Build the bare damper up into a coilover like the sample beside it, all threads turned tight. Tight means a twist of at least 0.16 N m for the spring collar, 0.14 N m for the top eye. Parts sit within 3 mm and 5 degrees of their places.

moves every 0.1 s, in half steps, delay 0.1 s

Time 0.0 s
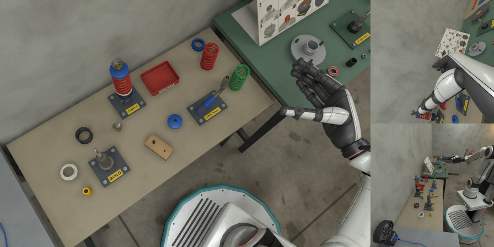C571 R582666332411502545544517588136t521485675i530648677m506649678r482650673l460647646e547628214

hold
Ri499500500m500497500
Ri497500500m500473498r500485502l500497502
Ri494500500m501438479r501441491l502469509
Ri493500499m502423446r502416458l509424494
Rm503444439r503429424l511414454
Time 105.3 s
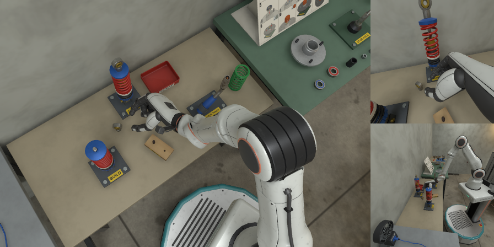C571 R474754339434574487480500598019t521538677i522595678m509562605r486557594l469556584e542614282

R497504497
hold
hold
Ri499500500
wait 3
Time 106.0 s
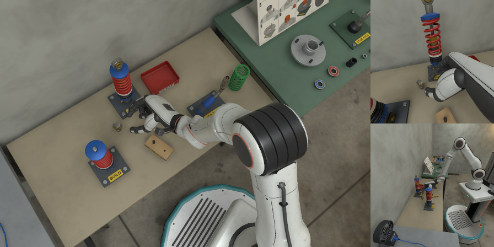C571 R473756339434573486479500598019t521538677i522595678m508562605r486557594l469556584e541616284

hold
R499498498
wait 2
R501498497
hold
R499500498
R488508498
R476518495
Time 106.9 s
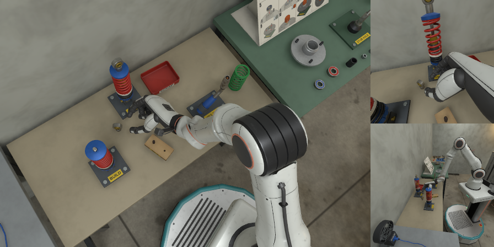C571 R472756338434573486479500598019t521538677i522595678m508562605r486557594l469556584e541616284

R464532491
R460538493m499500500
R464536491
R475526491
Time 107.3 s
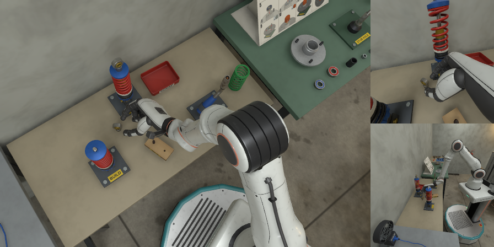C571 R465763337434573485478500598019t521538677i522595678m508562605r486557594l469556584e535621287

R482520494i501500500
R485516495
R492508497
Rm499500500
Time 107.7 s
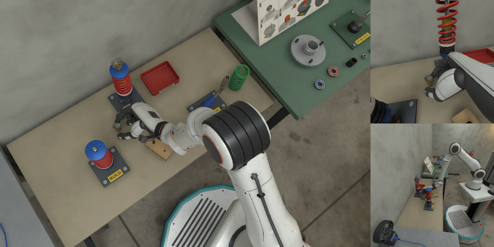C571 R460769336434573485478500598019t521538677i523595678m508562605r486557594l469556584e530626289

hold
Rt499505500i500496500
Rt499511500i500491500
Rt499511500i501490500
Rt499504499i500498499
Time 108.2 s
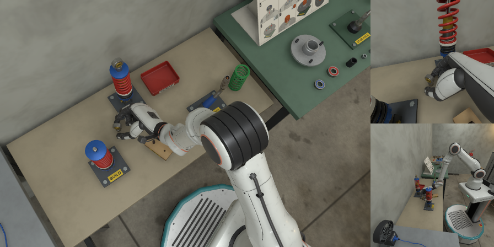C571 R460769336434573485478500598013t523542677i524592678m507562605r486557594l469556584e529626288

Rt499506497i501494497m499500498r500500497l501500498
Rt500513495i502488495m500500495r500500496l501501496
Rt500509497i501492498r500500496
Rt500505499i499496499m501500495r500500496l501501496
